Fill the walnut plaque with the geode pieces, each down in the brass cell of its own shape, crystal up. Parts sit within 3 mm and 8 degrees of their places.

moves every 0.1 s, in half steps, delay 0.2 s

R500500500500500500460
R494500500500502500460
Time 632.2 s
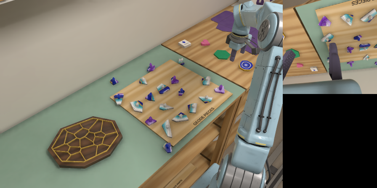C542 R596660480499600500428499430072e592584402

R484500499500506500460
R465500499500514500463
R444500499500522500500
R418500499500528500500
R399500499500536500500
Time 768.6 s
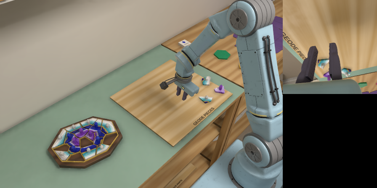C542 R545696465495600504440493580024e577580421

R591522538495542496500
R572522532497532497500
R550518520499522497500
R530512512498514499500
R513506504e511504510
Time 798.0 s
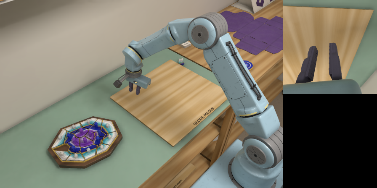C542 R494696475491600500413492549024e555599436

R577500599501494503500
R577500599501496503500
R579500599503496505500e557524550
R577500599503494505500e557530550
R581500602501494504500e554536549
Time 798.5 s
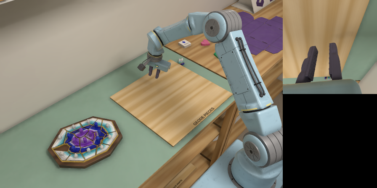C542 R514695500487599500412488545024e566602447

R577502599501494504500e548540547
R579506599503496505500e545548548
R579510599503496503500e541558549
R577516599501494503500
R572522595501494504500
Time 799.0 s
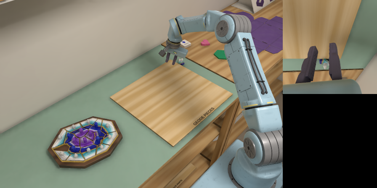C542 R536696528483598501410484540024e581612460

R564526582
R552526565501498503500
R534520545
R521514528502498501500
R508506513
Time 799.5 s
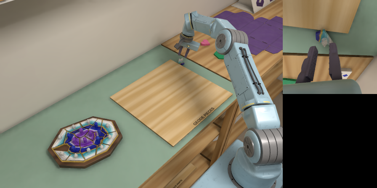C542 R553702550480598501409481536024e587634472

hold
R500500500
hold
R500500500
R499508497499500502500
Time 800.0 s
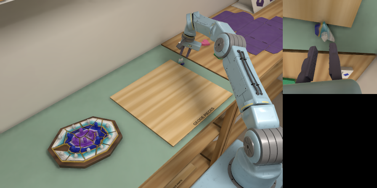C542 R555704552480598501409481536024e588639474

R498516493499500504500
R497524495
R494526498
R492526499
R494522500
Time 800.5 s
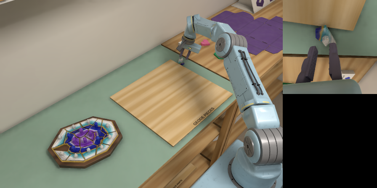C542 R554708551478598501409479536024e588640474

R498516499
R501510498500500500483
R503504499
R502502501
hold
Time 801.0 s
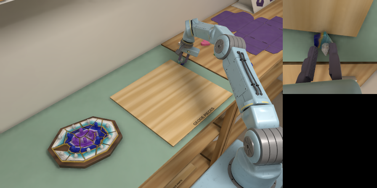C542 R554712551478598501409479536021e588642475

hold
hold
hold
R500488500
R501472498
R497454495
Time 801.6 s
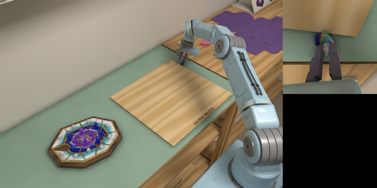C542 R554712551478598501409479536012e588642475

R491442489500496500500
R476436471500492500500
R460440455503486499500
R445456436504480499500e497422465
R431474421504476499500e493426462
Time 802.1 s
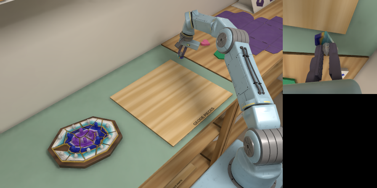C542 R550698547478598500407479532012e588632472

R423488412507474498500
R415496405507472498500
R417500404506472500500
R421500407506472500500
R417500406507472498500
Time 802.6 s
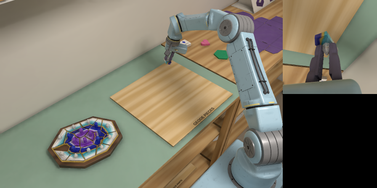C542 R530693524479598501403479507012e584613461

R417500406507472498500e462472467
R419500407505472497500e462478469
R421498407505472497500e458480468
R417500406507472498500e452484466
R416500403507472498500
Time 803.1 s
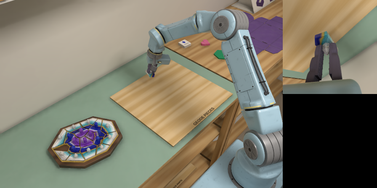C542 R508693498480598502404481480012e574604451

R416500403507472498500
R417500406506472500500
R417498406506470500500
R417500406505470497500
R417500406505472497500
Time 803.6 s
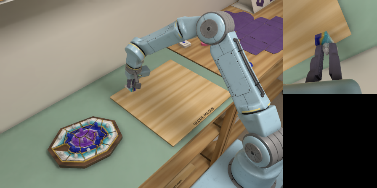C542 R485693472481598503413484454012e560600441

R418500408507472498500e444512465
R417500406507472498500e442516465
R417500406507472498500e440520459
R419500407507472498500
R416500403504472499500
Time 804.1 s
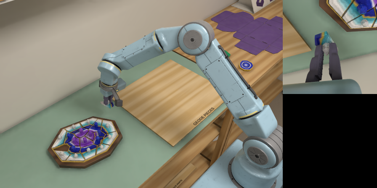C542 R462693446482598504428490431012e543603431

R416500408504472499500
R417500406507472498500
R421502407507474498500
R422504410505474497500
R430510423504476499500
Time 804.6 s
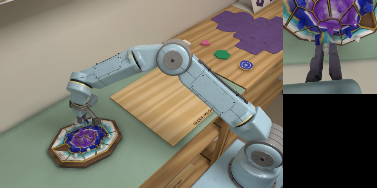C542 R439693420483598505449496414012e526611417

R446514440504482499500
R466512462502488501500
R478510476502492501500
R491506489
R497502495
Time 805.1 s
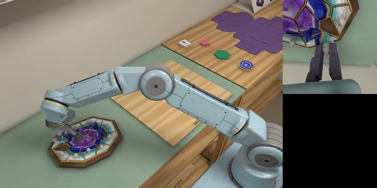C542 R424696403484598505465499406012e512624404

hold
hold
R499512502
R497524503500498500500
R497534503
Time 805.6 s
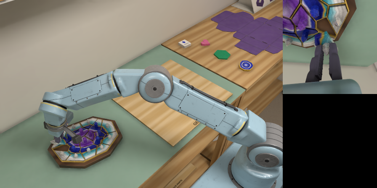C542 R423696402483598506466500406012e511625402

R498536499e494520511
R501532498
R500528500
R500518500
R500514500
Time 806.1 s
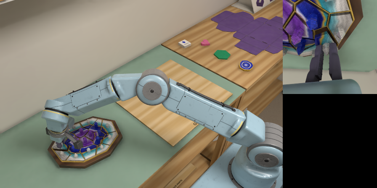C542 R423705402483598505467500406012e510630404

R500510500
R500508500500500500510
R500508500498500499506
hold
R500498500
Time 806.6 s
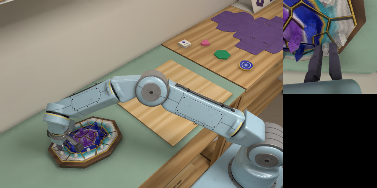C542 R423708402483598505467499406018e509631404

hold
hold
R501486498
R499470497
R501450498
R506436500501500498500
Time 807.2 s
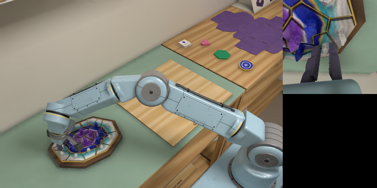C542 R423707402483599505467499406018e509631404

R524424504501500496500
R544422506499500496500
R570430510498500493500
R593442511497500489527
R608464512496500486500
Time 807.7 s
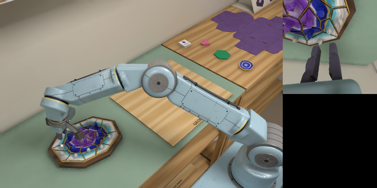C542 R428690402485599505467500406018e515619404

R617482515494500486500
R605494515496500486500e563448527
R585500511497500489500
R559502506499500491500
R536500505
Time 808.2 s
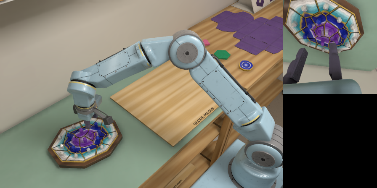C542 R456680406496600502466500406045e534599410

R514502502499500497500
R504502499
hold
R500500500
hold
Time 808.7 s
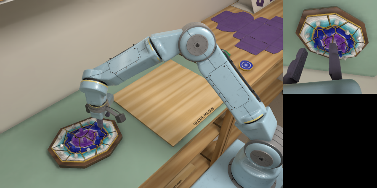C542 R465680407500600500466500406045e539595412

hold
hold
hold
hold
hold
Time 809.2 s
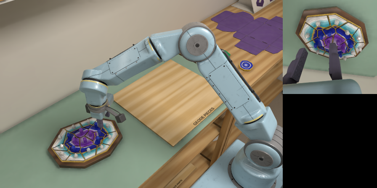C542 R465680407500600500466500406045e539595412

hold
hold
hold
hold
hold
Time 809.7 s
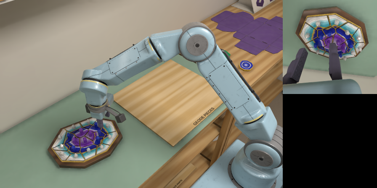C542 R465680407500600500466500406045e539595412

done
